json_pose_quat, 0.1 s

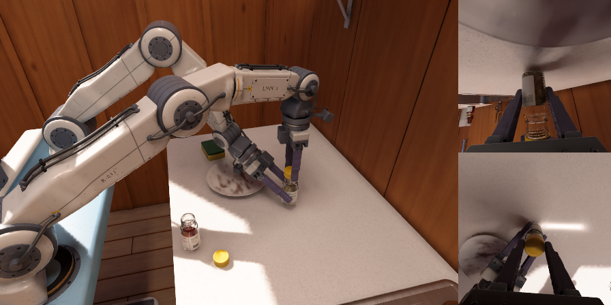R 834 21 124, 0 0 -100, -6 -100 0, 38. L 837 20 49, 62 -53 -58, 65 76 1, 42. Camera 558 -563 604, 15 82 -55, 98 -21 -4
{"right": {"position": [0.834, 0.021, 0.124], "rotation": [0.000, 1.000, -0.030, 0.001], "gripper": 0.038}, "left": {"position": [0.837, 0.020, 0.049], "rotation": [0.433, 0.311, 0.831, -0.159], "gripper": 0.042}}

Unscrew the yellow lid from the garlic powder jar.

{"right": {"position": [0.834, 0.021, 0.136], "rotation": [0.000, 1.000, -0.020, 0.001], "gripper": 0.025}, "left": {"rotation": [0.434, 0.307, 0.833, -0.157], "gripper": 0.025}}
